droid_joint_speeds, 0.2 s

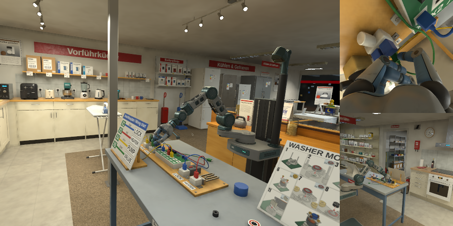R joints 43 -36 32 102 -6 -3 -8, 777 -148 78, 76 2 -65, 65 5 76, 0, tips 0 21 129, 17 0 155, 0 -19 96, -17 0 155. Torso joints 554. Base. Camera 1295 1003 467, -47 -87 -15, -88 47 5

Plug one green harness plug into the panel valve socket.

[-0.01, 0.01, 0.04, -0.01, 0.00, -0.03, 0.00, 1.00, 0.000, 0.000, 0.000, 0.000, 0.000, 0.000, 0.000, 0.000, 0.000, 0.000, 0.000, 0.000, 0.000, 0.000, 0.000, 0.00]
